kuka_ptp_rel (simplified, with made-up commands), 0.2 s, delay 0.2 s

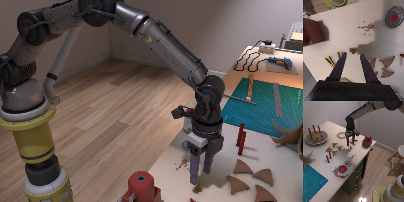R joints -8 47 17 65 0 51 26, 552 80 56, 0 0 -100, 31 95 0, 44. Camera 684 -398 542, -44 75 -49, 87 50 -1

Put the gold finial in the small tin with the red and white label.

PTP_REL {A1 0.03, A2 0.53, A3 0.15, A4 -0.24, A5 0.00, A6 -0.43, A7 -0.03}
